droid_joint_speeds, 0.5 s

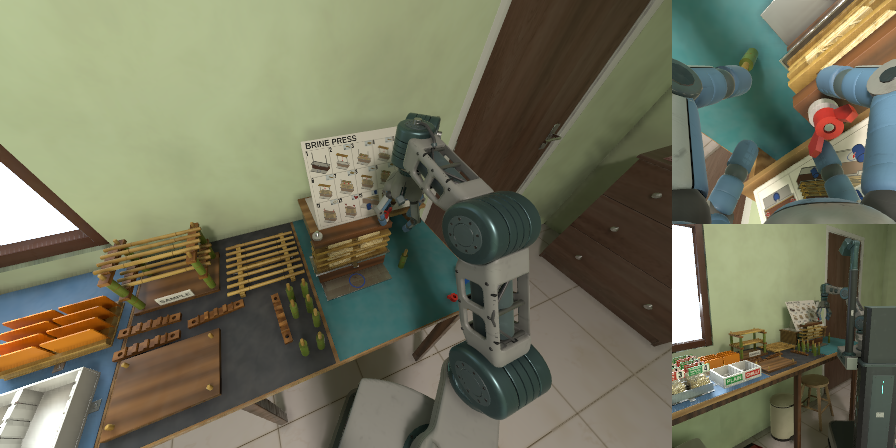R joints 6 -52 26 64 48 90 -50, 548 241 237, 0 0 -100, 67 74 0, 77, tips 0 -47 157, 47 0 157, 0 49 158, -47 0 157. Torso joints 594. Base. Head 25 45. Camera 14 198 706, 64 30 -71, 42 -91 0

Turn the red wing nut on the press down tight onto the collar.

[0.30, -0.59, 0.00, 0.00, 0.31, 0.00, -0.02, 0.53, 0.000, 0.000, 0.000, 0.000, 0.000, 0.000, 0.000, -0.001, -0.002, 0.000, 0.000, 0.000, 0.000, 0.000, 0.000, -0.002, 0.00, 0.00]
